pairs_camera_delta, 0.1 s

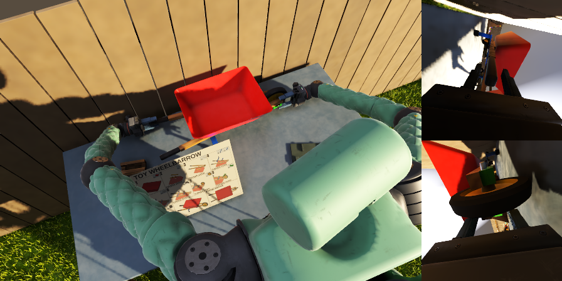R 355 -193 1494, -93 34 -12, 7 50 86, 62. L -277 -93 1477, 97 -25 6, -7 -49 -87, 45. Base. Camera 1303, -8 -50 -87

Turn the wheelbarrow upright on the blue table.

R: position x=+27 y=-11 z=+3 rotation rx=+0.0 ry=-0.1 rz=+0.0 | L: position x=-28 y=+7 z=-3 | base forward=+0 left=+0 turn_left=+0.0
